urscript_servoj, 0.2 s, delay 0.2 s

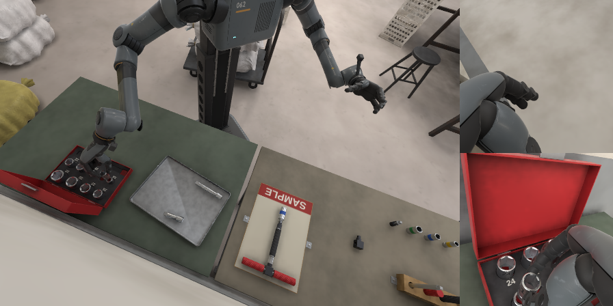R joints -35 47 21 101 16 -63 104, 309 -704 95, 34 -2 -94, -18 -98 -4, 8, tips 16 29 123, 25 63 125, 6 44 64, -14 42 57. L joints -6 50 -15 108 8 25 125, 559 232 342, 27 -95 17, -93 -31 -20, 96, tips 17 13 122, 29 -106 123, 6 -107 125, -18 -107 121. Torso joints 735. Base. Camera 767 -516 854, -37 32 -87, 49 87 11
servoj([-0.6056, 0.8122, 0.3581, 1.7637, 0.2807, -1.0993, 1.8130]) # right
rq_move(233) # right
set_thumb([0.016, 0.029, 0.123]) # right
set_index([0.025, 0.063, 0.125]) # right
set_middle([0.006, 0.044, 0.064]) # right
set_ring([-0.014, 0.042, 0.057]) # right
servoj([-0.1072, 0.8685, -0.2561, 1.8819, 0.1454, 0.4310, 2.1857]) # left
rq_move(0) # left
set_thumb([0.017, 0.013, 0.122]) # left
set_index([0.029, -0.106, 0.123]) # left
set_middle([0.006, -0.107, 0.125]) # left
set_ring([-0.018, -0.107, 0.121]) # left
set_torso([0.735])
set_base([0.000, 0.000, 0.0000])

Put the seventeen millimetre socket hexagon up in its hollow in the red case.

servoj([-0.6224, 0.7891, 0.3645, 1.6381, 0.3000, -0.9421, 1.7362]) # right
rq_move(255) # right
set_thumb([0.017, 0.039, 0.121]) # right
set_index([0.024, 0.053, 0.122]) # right
set_ring([-0.013, 0.042, 0.057]) # right
servoj([-0.1071, 0.8687, -0.2560, 1.8805, 0.1459, 0.4322, 2.1861]) # left
set_base([0.000, 0.000, 0.0002])
